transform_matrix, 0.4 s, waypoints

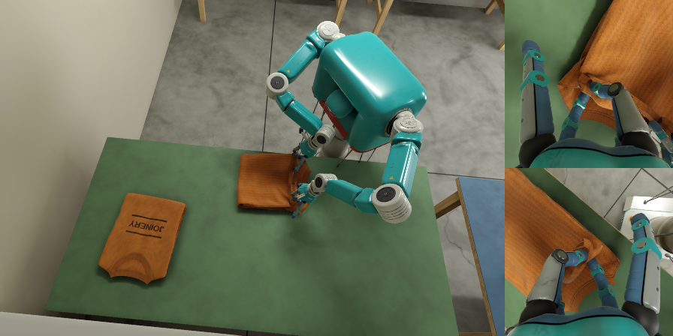R 293 45 65, 33 -19 -93, -71 60 -37, 1, tips 0 -11 122, 76 0 122, 0 4 124, -83 0 119. L 407 235 68, 34 -19 -92, 70 -60 38, 2, tips 0 10 123, 83 0 119, 0 -6 124, -75 0 122. Base. Camera 844 613 1353, -22 -41 -88, -91 42 3
right matrix: -0.626 -0.709 0.326 0.293 -0.778 0.599 -0.190 0.045 -0.061 -0.372 -0.926 0.065; gripper: 0.001; thumb: 0.000 -0.011 0.122; index: 0.076 0.000 0.122; middle: 0.000 0.004 0.124; ring: -0.083 0.000 0.119
left matrix: 0.627 0.702 0.338 0.407 0.776 -0.600 -0.192 0.235 0.068 0.382 -0.922 0.068; gripper: 0.002; thumb: 0.000 0.010 0.123; index: 0.083 0.000 0.119; middle: 0.000 -0.006 0.124; ring: -0.075 0.000 0.122
base: 0.000 0.000 0.000

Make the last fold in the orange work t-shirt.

right matrix: -0.627 -0.712 0.317 0.281 -0.777 0.600 -0.190 0.050 -0.055 -0.366 -0.929 0.056; gripper: 0.000; thumb: 0.000 0.019 0.098; middle: 0.000 -0.036 0.077; ring: -0.085 0.000 0.117
left matrix: 0.628 0.704 0.333 0.395 0.775 -0.604 -0.185 0.241 0.071 0.374 -0.925 0.059; gripper: 0.000; thumb: 0.000 -0.022 0.096; index: 0.085 0.000 0.117; middle: 0.000 0.035 0.077
